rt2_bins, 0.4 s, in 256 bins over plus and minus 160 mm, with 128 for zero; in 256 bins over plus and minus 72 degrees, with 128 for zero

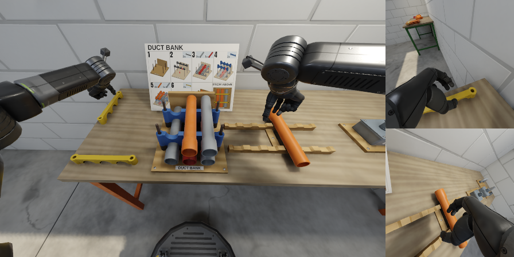R 510 -273 136, -10 -4 -99, 55 -84 -3, 49, tips 15 15 124, 23 79 125, 7 79 125, -10 41 66, -21 39 60. L 723 434 77, 48 -2 -88, -2 -100 1, 30, tips 15 -24 124, 24 -69 126, 6 -69 126, -10 -40 66, -21 -39 60. Base. Head 1 39. Camera 169 2 449, 65 1 -76, 1 -100 0

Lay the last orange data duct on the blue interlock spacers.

0 128 77 106 128 118 82 125 128 128 128 128 128 128 128 128 128 128 128 128 128 128 128 128 128 128 128 128 128 176 128 128 128 128 128 128 128 128 128 128 128 128 128 128 128 128 128 128 128 128
